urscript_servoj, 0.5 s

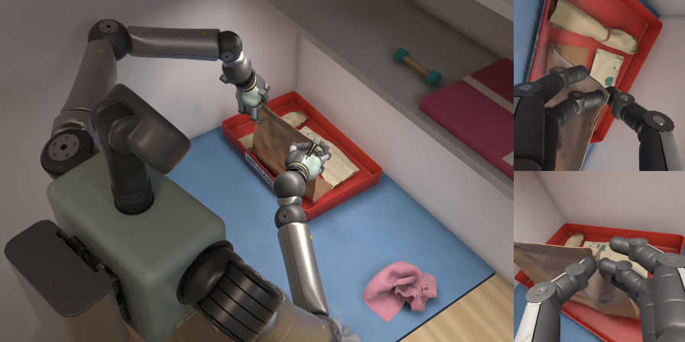R joints 27 13 -51 105 13 -50 129, 658 73 221, 86 39 -33, 32 -92 -24, 0, tips 0 -11 146, 23 19 146, 0 6 145, -23 20 146. L joints 105 44 -110 92 -64 -13 -35, 690 292 228, 47 7 -88, 87 12 48, 0, tips 0 13 146, 23 -21 147, 0 -2 139, -23 -32 147. Torso joints 771. Base. Camera -284 -606 1349, 50 47 -73, 69 -73 1
servoj([0.4773, 0.2236, -0.8944, 1.8309, 0.2347, -0.8769, 2.2470]) # right
rq_move(255) # right
set_thumb([0.000, -0.011, 0.146]) # right
set_index([0.023, 0.019, 0.146]) # right
set_middle([0.000, 0.006, 0.145]) # right
set_ring([-0.023, 0.020, 0.146]) # right
servoj([1.8406, 0.7726, -1.9171, 1.6103, -1.1236, -0.2298, -0.6163]) # left
rq_move(255) # left
set_thumb([0.000, 0.013, 0.146]) # left
set_index([0.023, -0.021, 0.147]) # left
set_middle([0.000, -0.002, 0.139]) # left
set_ring([-0.023, -0.032, 0.147]) # left
set_torso([0.771])
set_base([0.000, 0.000, 0.0000])

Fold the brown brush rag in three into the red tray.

servoj([0.5303, 0.1266, -0.9703, 1.7985, 0.5504, -1.0416, 2.2287]) # right
set_thumb([0.000, -0.008, 0.144]) # right
set_middle([0.000, -0.002, 0.141]) # right
servoj([1.8512, 0.7795, -1.9116, 1.6277, -1.1205, -0.2515, -0.6109]) # left
set_thumb([0.000, 0.008, 0.144]) # left
set_middle([0.000, 0.005, 0.135]) # left
set_ring([-0.023, -0.033, 0.147]) # left
set_base([0.000, 0.000, 0.0001])
